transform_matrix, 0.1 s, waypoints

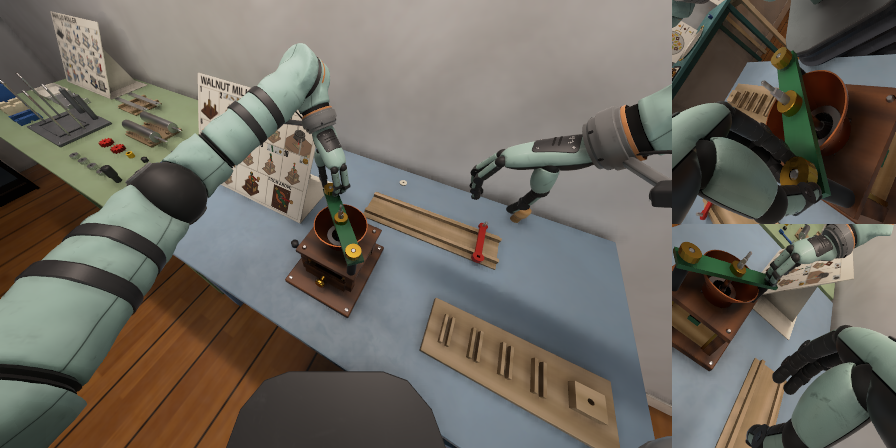R 405 -249 261, 1 -1 -100, 64 77 0, 38, tips 12 14 104, 18 64 105, 4 64 105. L 515 6 182, -1 0 -100, 82 58 -1, 17, tips 19 -24 104, 16 -57 106, 3 -51 105. Base. Head 0 43. Camera 168 -4 515, 60 0 -80, 0 -100 0
right matrix: -0.771 0.637 0.005 0.405 0.637 0.771 -0.010 -0.249 -0.010 -0.004 -1.000 0.261; gripper: 0.038; thumb: 0.012 0.014 0.104; index: 0.018 0.064 0.105; middle: 0.004 0.064 0.105
left matrix: -0.577 0.817 -0.011 0.515 0.817 0.577 -0.003 0.006 0.003 -0.011 -1.000 0.182; gripper: 0.017; thumb: 0.019 -0.024 0.104; index: 0.016 -0.057 0.106; middle: 0.003 -0.051 0.105
base: 0.000 0.000 0.000
head: 0.000 0.749

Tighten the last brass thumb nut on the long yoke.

right matrix: -0.775 0.632 0.006 0.406 0.632 0.775 -0.005 -0.248 -0.008 0.000 -1.000 0.262; middle: 0.004 0.065 0.105
left matrix: -0.579 0.816 0.000 0.513 0.816 0.579 0.002 0.008 0.002 0.001 -1.000 0.183; gripper: 0.002; thumb: 0.007 -0.044 0.096; index: 0.018 -0.038 0.100; middle: 0.004 -0.049 0.103
base: 0.000 0.000 -0.001
head: -0.005 0.745
